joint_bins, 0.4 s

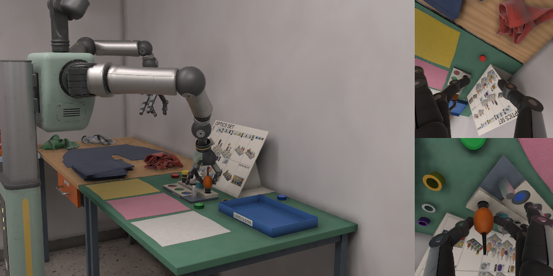R joints 93 46 -116 104 -46 -9 13, 566 -187 79, 26 23 -94, -66 75 0, 34, tips 0 -27 144, 23 80 145, 0 24 146, -23 78 145. L joints 122 50 -116 97 -74 24 -17, 573 278 306, 10 -20 -97, 91 42 1, 51, tips 0 35 145, 23 -102 129, 0 -34 147, -23 -102 129. Torso joints 776. Base. Camera -375 -1784 566, 50 85 -17, 86 -51 0

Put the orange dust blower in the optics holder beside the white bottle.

125 127 128 126 130 127 126 38 128 128 128 128 128 128 128 128 128 128 128 128 128 128 128 128 128 128 128 106 128 128 128 128 128 128 128 128 128 128 128 128 128 128 128 128
